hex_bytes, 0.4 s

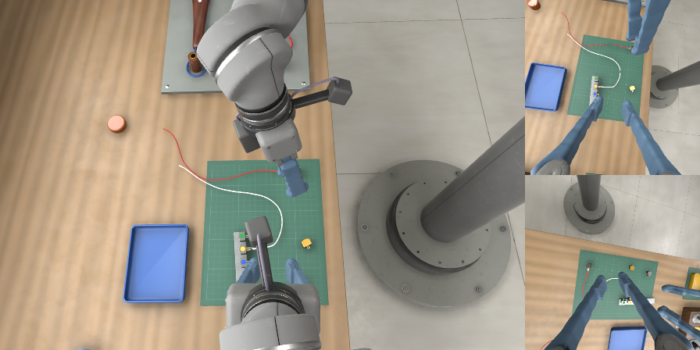R 25 585 232, 22 96 -17, 31 -24 -92, 24. L -6 594 90, -1 90 43, 100 1 -1, 38. Camera 696, -3 93 37, 100 3 0

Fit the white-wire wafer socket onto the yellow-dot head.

800802800800800800CD88038117F8800800800B29
